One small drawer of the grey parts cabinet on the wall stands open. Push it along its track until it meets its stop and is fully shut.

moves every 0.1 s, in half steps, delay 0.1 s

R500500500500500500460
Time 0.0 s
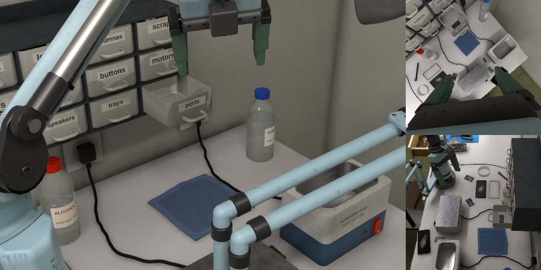C530 R502575427503592538599492511094

R501510504500502503460
R504524512499502508460
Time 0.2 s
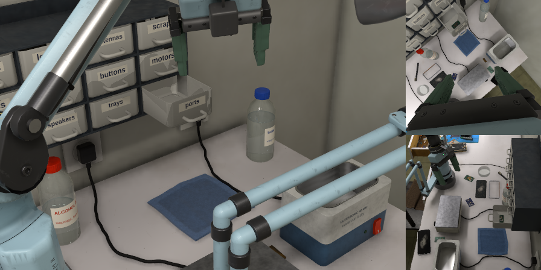C530 R503575427503592538599492511092

R507544524499504513460
R510564535499506516460
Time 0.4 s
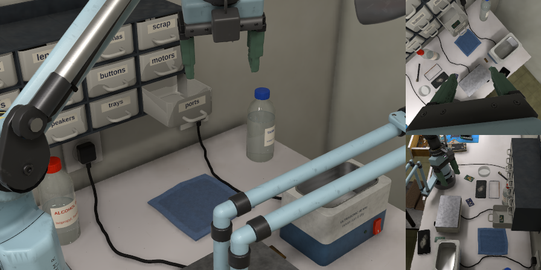C530 R503578428500593538599496510070

R512582545498506518460
R512592552498506518460
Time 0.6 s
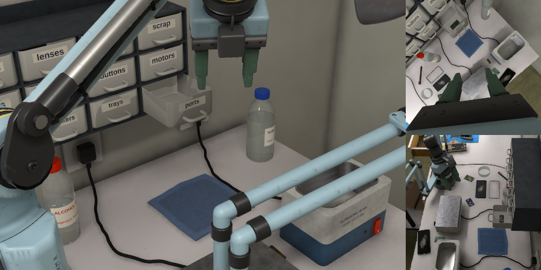C530 R504588434494593537600503507044

R510594556500506517460
R505592560500506517470
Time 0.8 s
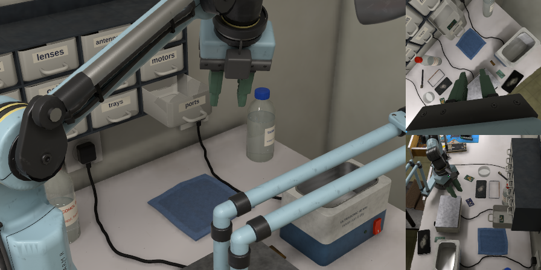C530 R506598440489592537599510505015

R502592565498506518500
R497588568498506518500
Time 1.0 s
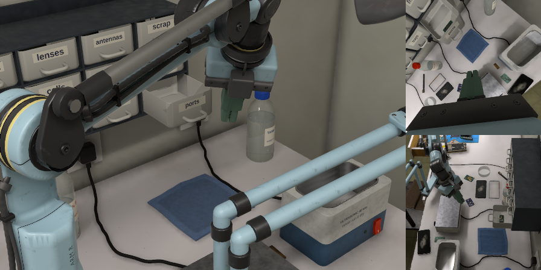C530 R506608447484591537599517503000

R490576566498506518500
R483564566500506517500
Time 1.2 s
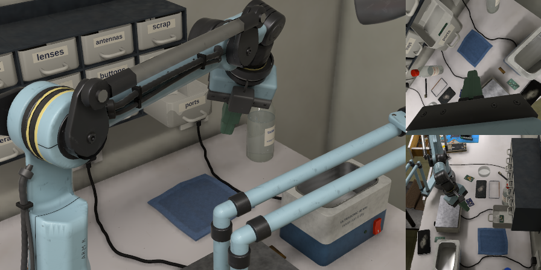C530 R505617454478590537597523500000

R478548559499506516500
R476534549498504511500
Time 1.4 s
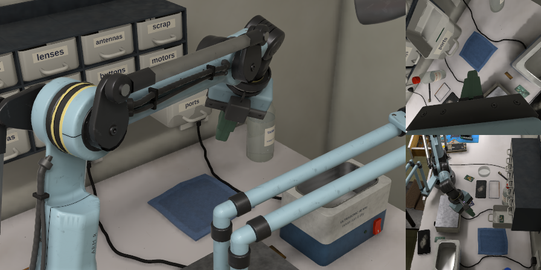C530 R502622460474589537596529498000

R479520537500502507500
R484512526
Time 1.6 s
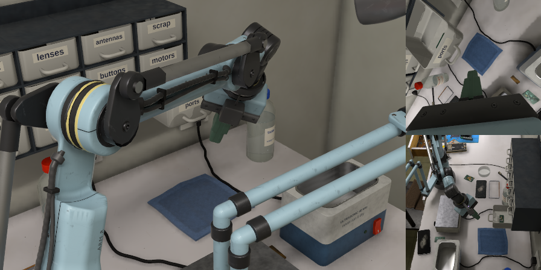C530 R500624463472589537595531497000

R490506514
R495502506
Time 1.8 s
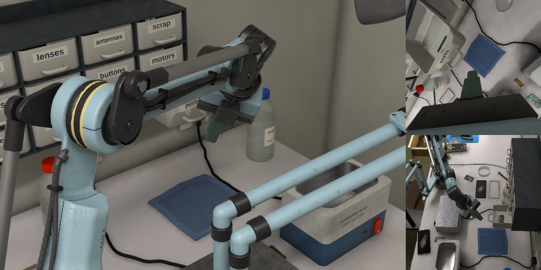C530 R499625466471588537595532497000

hold
hold
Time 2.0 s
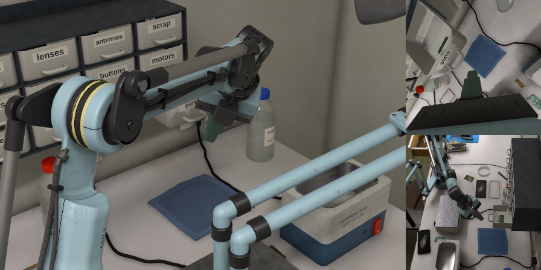C530 R499625466471588537595532497000

R498498501
R492496513
R483496524
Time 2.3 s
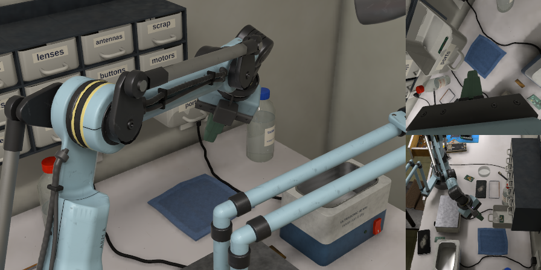C530 R498625466471588537595532497000

R477498531
R474498533
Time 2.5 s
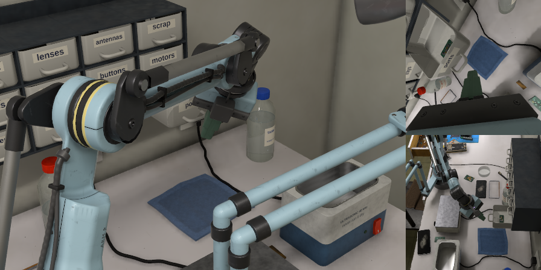C530 R496625469471588537595532497000

R473498534
R474500536
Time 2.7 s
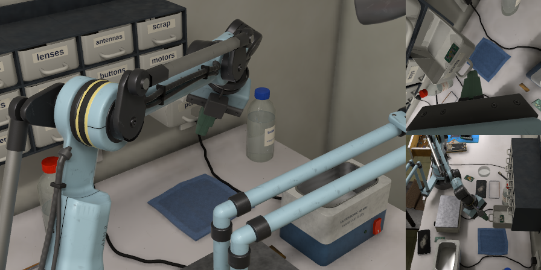C530 R494625473472588537595532497000

R473500534
R473500534
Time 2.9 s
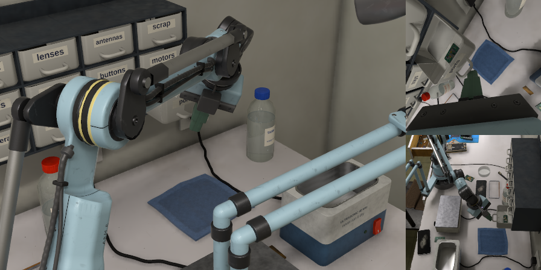C530 R491625476472588537595532497000

R473500534
R473500534
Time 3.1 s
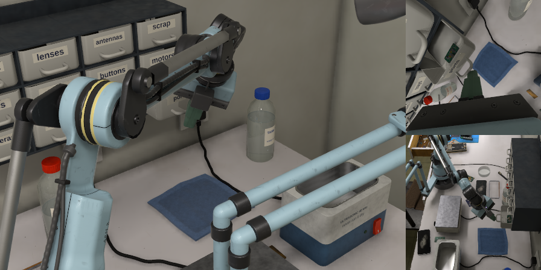C530 R488625480472588537595532497000

R476500532
R476500529
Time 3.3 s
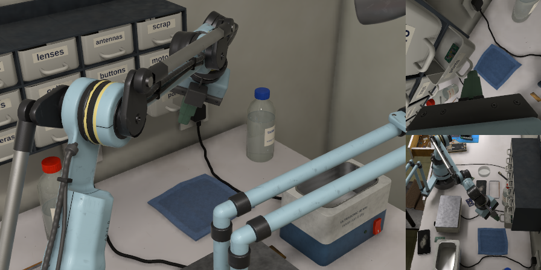C530 R485625483472588537595532497000

R480500524
R484500519
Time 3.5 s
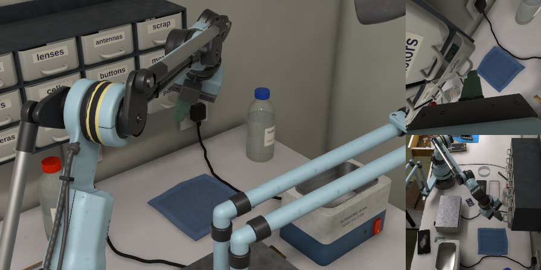C530 R483625486472588537595532497000

R488500514
R491500511
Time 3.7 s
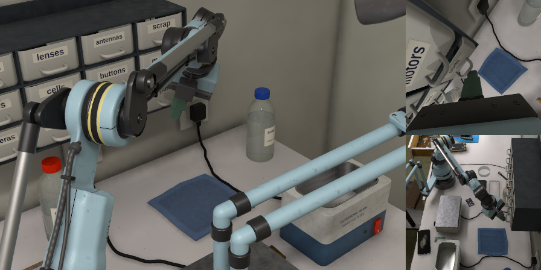C530 R482625488472588537595532497000

R492500510
R491500511
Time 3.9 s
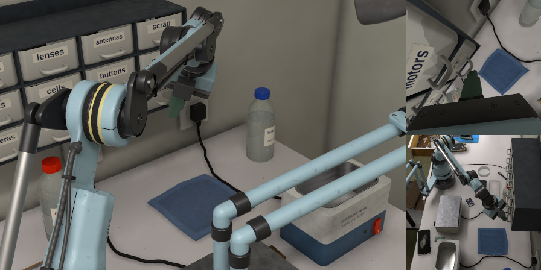C530 R481625489472589537595531497000

R491500511501500502500
hold
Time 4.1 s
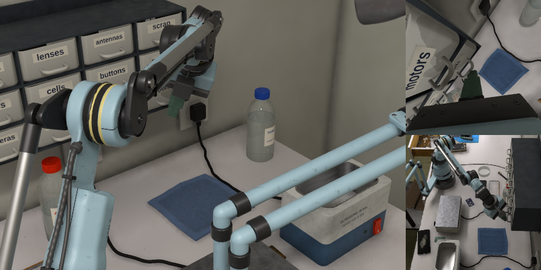C530 R481624489472589536595531497000

hold
R504502492501500502540
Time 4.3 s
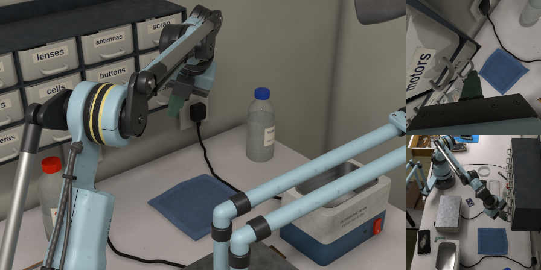C530 R481624489472589536595531497000

R519502475501500502540
R539496451501500502540
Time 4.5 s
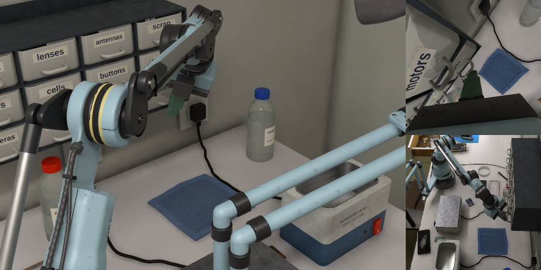C530 R481625489472589536595532497000

R550490435501500502540
R554486430500500500540
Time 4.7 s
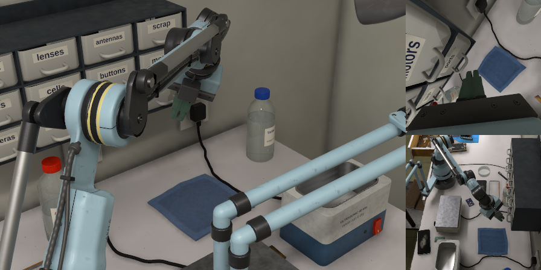C530 R485624484471588537595532497010

R550482433500500500540
R543482443500500500540
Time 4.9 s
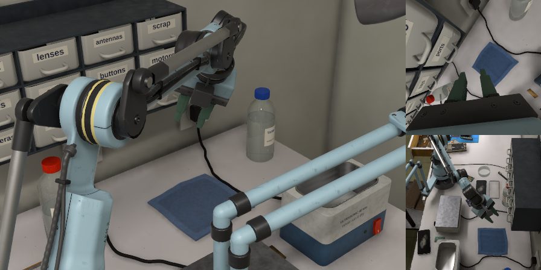C530 R492622475471588537595532497046

R533484457499500498540
R524488471
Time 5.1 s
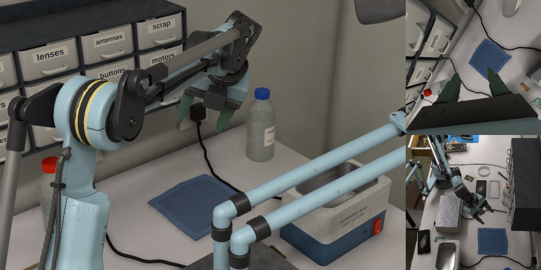C530 R496620469471588537595532497075

R513492484
R507496493
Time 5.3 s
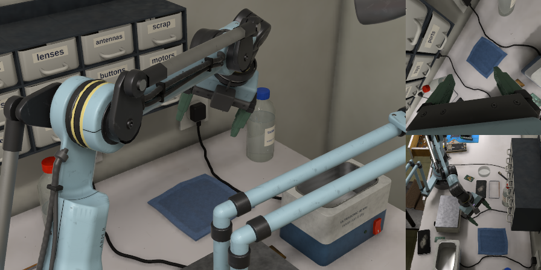C530 R498619467471588537595532497093

hold
R500500500
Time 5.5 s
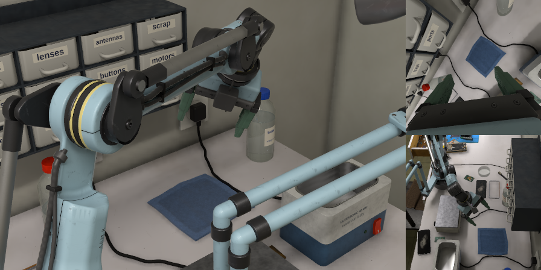C530 R499619466471588537595532497093

hold
hold
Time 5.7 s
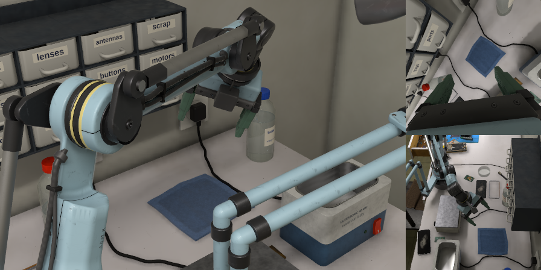C530 R499619466471589537595532497093

hold
hold
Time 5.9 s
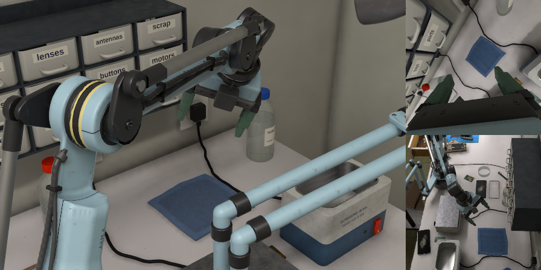C530 R499619466472589537595532497093

hold
hold
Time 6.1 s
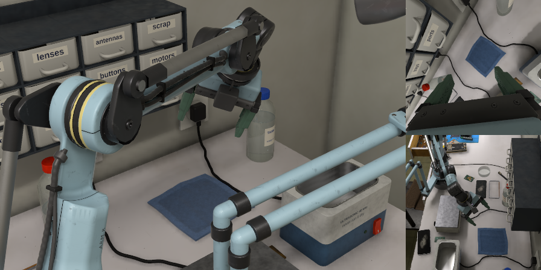C530 R499619466472589537595532497093

hold
hold
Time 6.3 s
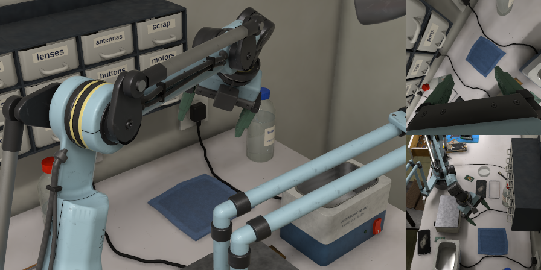C530 R499619466472589537595532497093

done
